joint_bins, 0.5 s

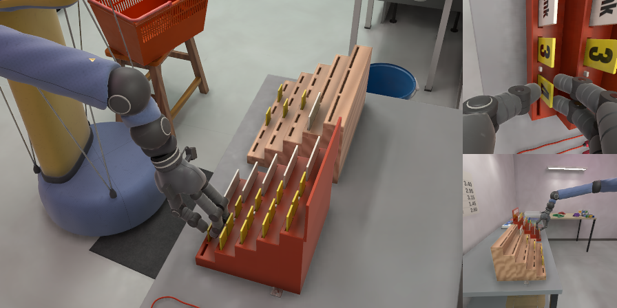R joints 99 85 -113 85 -56 -2 103, 692 -852 61, 36 -8 -93, 91 -21 37, 14, tips 0 -10 176, 15 26 179, -15 26 178. Torso joints 731. Base. Camera 938 -1644 1054, -16 71 -69, 98 18 -4

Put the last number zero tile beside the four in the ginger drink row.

135 133 142 145 107 120 137 24 128 128 128 128 128 128 128 128 128 128 128 128 128
